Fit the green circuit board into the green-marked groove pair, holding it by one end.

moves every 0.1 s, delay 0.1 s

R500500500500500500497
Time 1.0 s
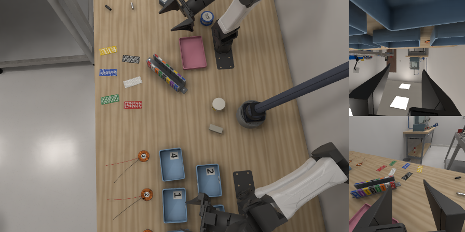C576 R494697382420532450444486581075 L510699216408537512479479405075

R497500497505498501500
R492501493512496503497
R485502486521492506500
R477503480530489509497
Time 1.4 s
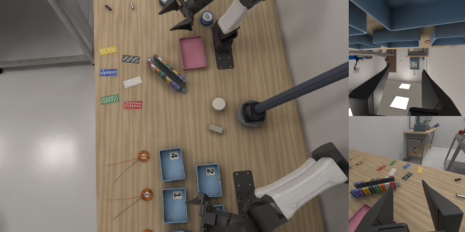C576 R493696381421533449441481579069 L510699215408537512479479405075

R469504477538486511500
R460502477544485514497
R454503475548483516500
R450505472550481518500
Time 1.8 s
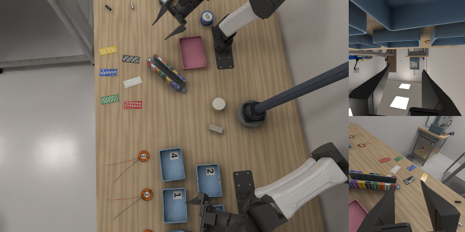C576 R487697370428542445431452554063 L510699216408537512479479405075

R447506470552479520500
R446509468553476520495
R449514465553475520500
R452518465554474519497
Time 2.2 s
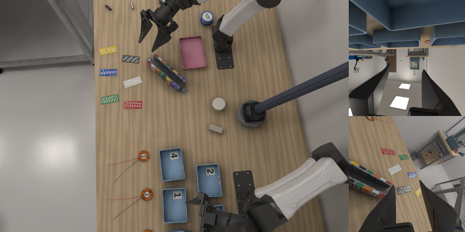C576 R474698356435554447432427509058 L510699215408537512479479405075

R454520465554473519500
R456522466554472519497
R458523469554472518500
R461525471554471518497
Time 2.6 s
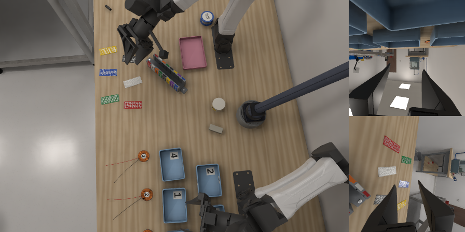C576 R460702340438566457455425451052 L510699215408537512479479405075

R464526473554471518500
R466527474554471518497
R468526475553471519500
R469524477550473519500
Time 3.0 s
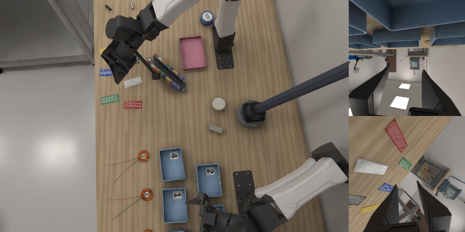C576 R451707329437571468482447417046 L510699215408537512479479405075

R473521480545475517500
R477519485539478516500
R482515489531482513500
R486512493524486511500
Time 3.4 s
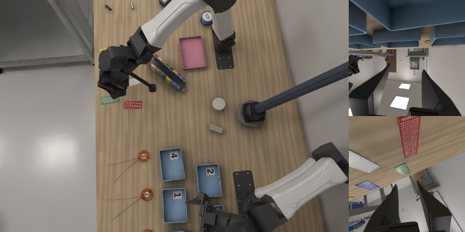C576 R445714320433572481512485402046 L510699215408537512479479405075

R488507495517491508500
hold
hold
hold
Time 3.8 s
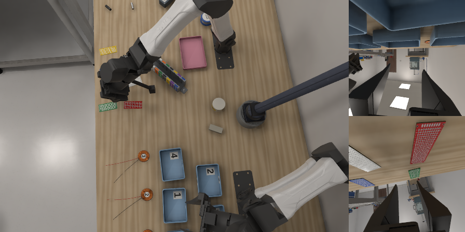C576 R444717319432571485520498402046 L510699215408537512479479405075

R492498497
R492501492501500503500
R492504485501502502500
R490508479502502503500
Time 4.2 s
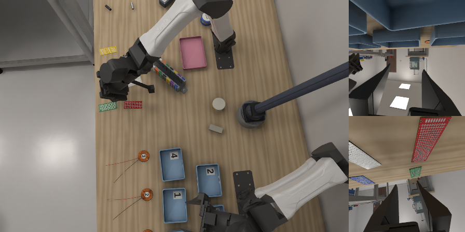C576 R444717320431571486520500402046 L510699215408537512479479405075

R489511475502502504500
R490514478
R492517484502502503500
R496519492502502501500
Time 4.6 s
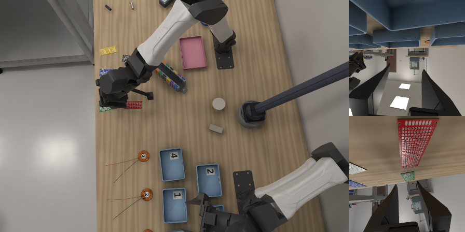C576 R443720313430570487520503402046 L510699216408537512479479405075

R501522499503502499490
R506524504503502497500
R510526506504502495500
R511527507504501494500
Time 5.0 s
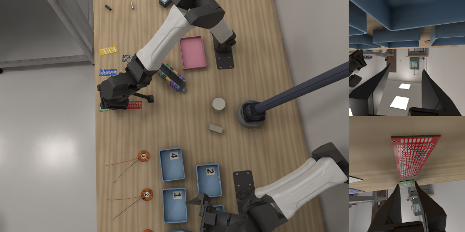C576 R443724313430571489520505402036 L510699215408537512479479405075

R511527507504501494482
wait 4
R512526508
hold
hold
R508500506505499497500
R506476506508495499500
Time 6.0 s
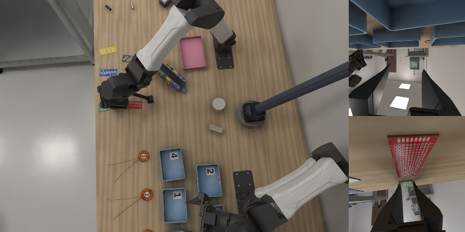C576 R443724312430571489520505402029 L510699216408537512479479405075

R510463510517488498500
R517452516527480497500
R522442522536473497500
R530438529543467496500
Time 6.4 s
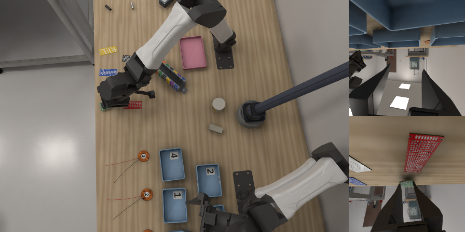C576 R445717315433574493532519407029 L510699216408537512479479405075

R541444538549463494500
R551452546553462492500
R559458552555461490500
R563462556556460490500
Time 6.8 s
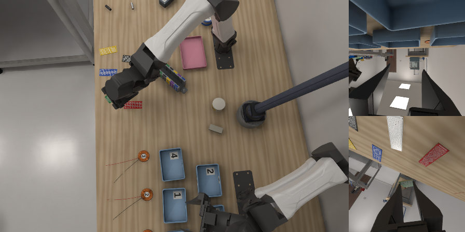C576 R454704321436577500556546431029 L510699215408537512479479405075

R566468559557460490500
R566472559558460491500
R562477555557460492500
R557481549556460493500
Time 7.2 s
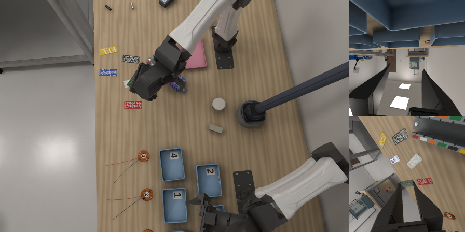C576 R473695333440578514576562482029 L510699215408537512479479405075

R549486542552461494500
R541491535549463495500
R530495528543468496500
R521497520537472498500
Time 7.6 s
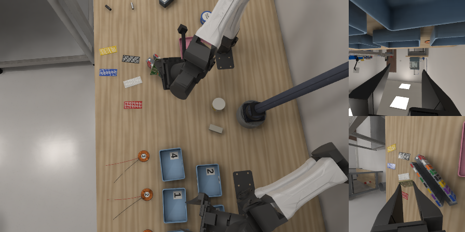C576 R490694344437573527575550543029 L510699215408537512479479405075

R512499513530477499500
R507500507524480500500
R503500504518485501500
R501500502514489501500
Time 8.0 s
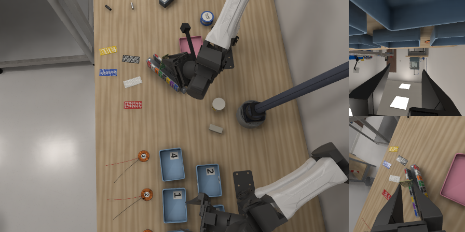C576 R494695347433567531566534568029 L510699215408537512479479405075

hold
hold
R498501499505497502500
R498505500505497503500
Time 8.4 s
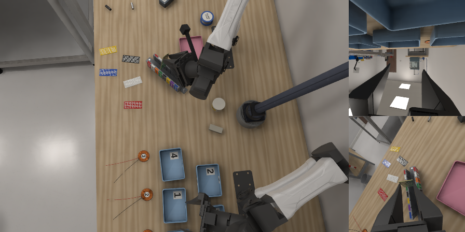C576 R494695347432565532562529572029 L510699215408537512479479405075

R498508500506496503500
R499511500507496504500
R499510500
R499509499505497503500
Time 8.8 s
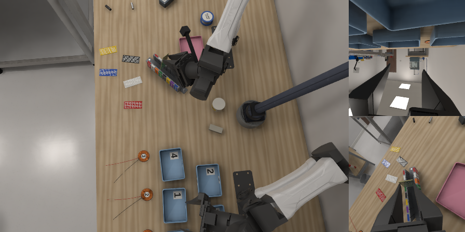C576 R494698347430563533560527575029 L510699216408537512479479405075

R499507501
R501505503503499502500
R503502508502501502500
R506499511
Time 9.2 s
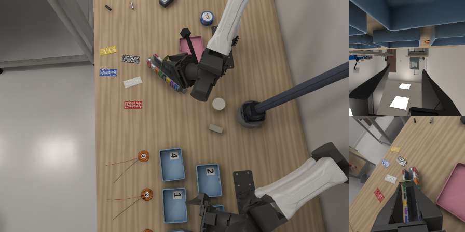C576 R494699347429562533559528576029 L510699216408537512479479405075

R506499508502502500500
R506500503502502499500
R506501501
R506501500502501497500
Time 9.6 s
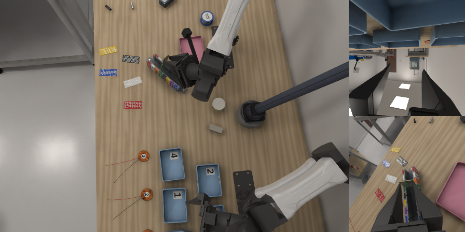C576 R495699348428561533560529575029 L510699216408537512479479405075

R506502499
R506502499
hold
R505503500
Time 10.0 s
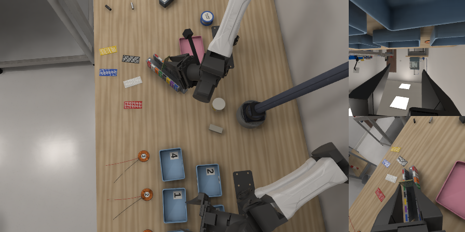C576 R495699347428561534560529575029 L510699215408537512479479405075

hold
hold
R504501502498502496500
R504501503495504496500
R505503502496503495500
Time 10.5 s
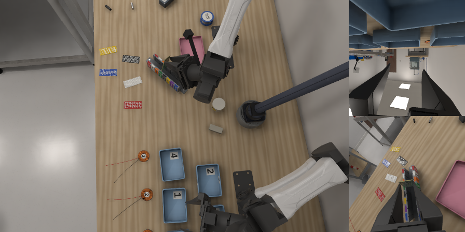C576 R496699347428561534560529574029 L510699216408537512479479405075

R506504500498503495500
R506505498
hold
hold
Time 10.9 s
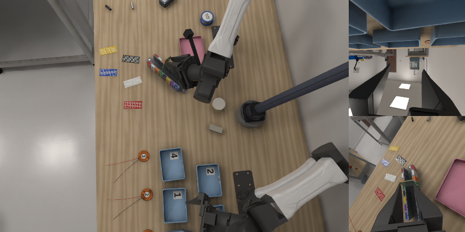C576 R496699347430563534562529573029 L510699216408537512479479405075

R503502503502500492500
R501499505504498489500
R500500505507498486500
R500501504510498484500
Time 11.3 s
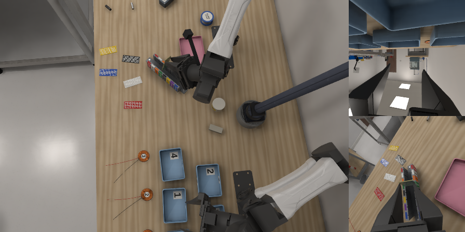C576 R496699347431564535562527573029 L510699215408537512479479405075

R501503504512499484500
R501505503514499483500
R501507502516499483500
R501508501516500482500
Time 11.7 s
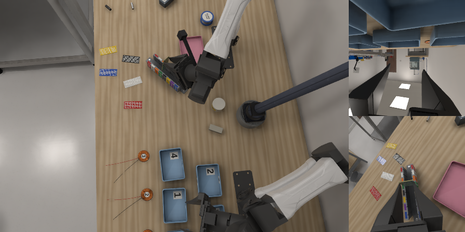C576 R494699346439568539564514575029 L510699216408537512479479405075

R500508499514500484500
R499510497510501486500
R498511495505500490500
R497510493501500493500
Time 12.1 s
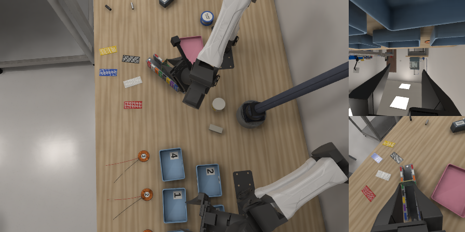C576 R493701345445570546565501576029 L510699216408537512479479405075

R498508493499500496500
R498506493
hold
hold
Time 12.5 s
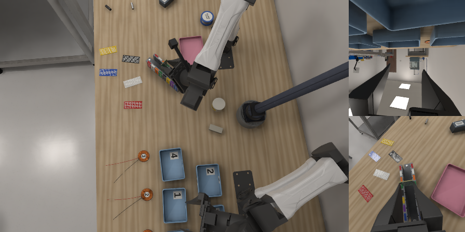C576 R493702344447570547565499576029 L510699216408537512479479405075

R501513496498500495500
R504521498498500493500
R506529497497500491500
R507534496496501491500
R507535495495500491500
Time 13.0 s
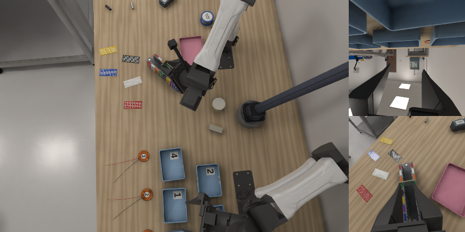C576 R493704344448571547565498576029 L510699215408537512479479405075

R506535495
R506533497497500492500
R506530498498500493500
R506525499
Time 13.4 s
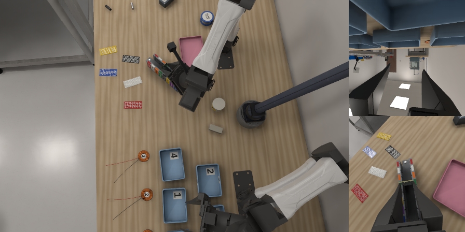C576 R493709344449573546566498575029 L510699216408537512479479405075

R507523500499500493500
hold
hold
R505517500499500494512
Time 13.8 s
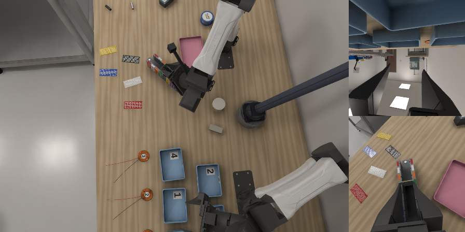C576 R493709344448572546565498576029 L510699216408537512479479405075

R504512502500500496527
R502506503502500497500
R501497504503500499510
R504486504502501500500
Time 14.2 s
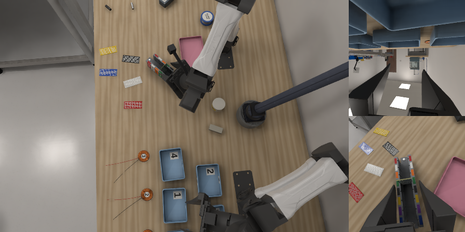C576 R494711344450573546565497576056 L510699216408537512479479405075

R508473503502503501510
R512461498
R514452492
R516449487497501502500
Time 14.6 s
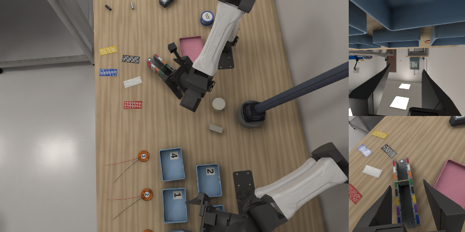C576 R495708345451572549566494575075 L510699216408537512479479405075

R516453487497501501500
R515462489497501501500
R512471491497501500500
R510481496
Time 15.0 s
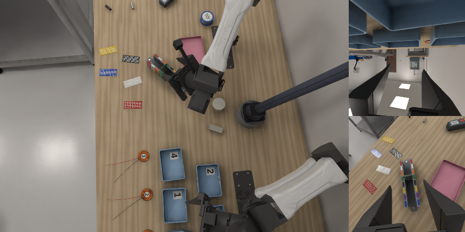C576 R498695339448573545565500576075 L510699216408537512479479405075

hold
R505493501499501499500
R504495501
hold
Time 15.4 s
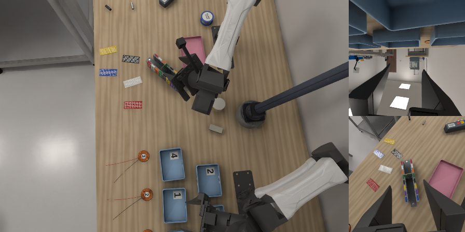C576 R499691338448573545565499576075 L510699216408537512479479405075

hold
hold
hold
hold
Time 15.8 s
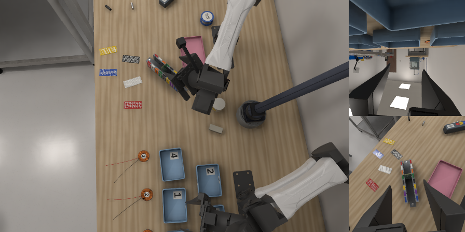C576 R499691338448573545565499576075 L510699216408537512479479405075

hold
hold
hold
hold
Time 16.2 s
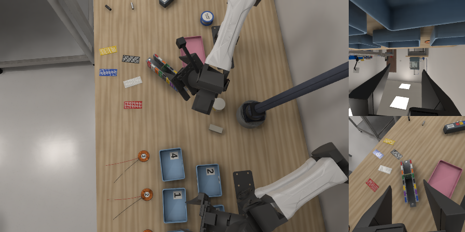C576 R499691338448573545565499576075 L510699216408537512479479405075

done
